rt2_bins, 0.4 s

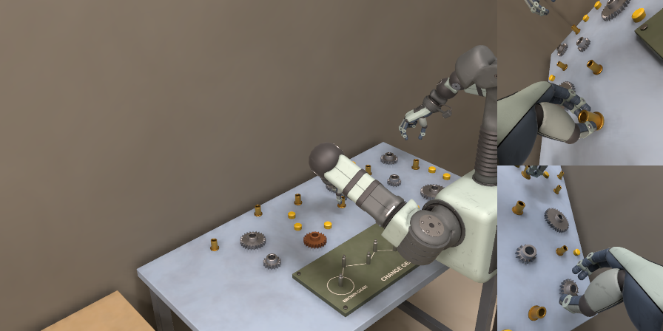R 554 -389 144, 0 1 -100, 76 65 0, 34, tips 12 16 104, 20 62 105, 5 63 105, -8 34 56. L 547 -28 60, 0 0 -100, -35 94 0, 13, tips 13 -27 104, 20 -53 105, 6 -53 105, -8 -34 50. Base. Camera -586 1197 1209, 68 -52 -52, -63 -77 -6

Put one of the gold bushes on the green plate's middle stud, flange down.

0 130 106 78 128 129 156 147 128 128 128 128 128 128 128 128 128 128 128 128 61 154 142 128 127 101 255 128 128 128 128 128 128 128 128 128 128 127 127 128 128 128
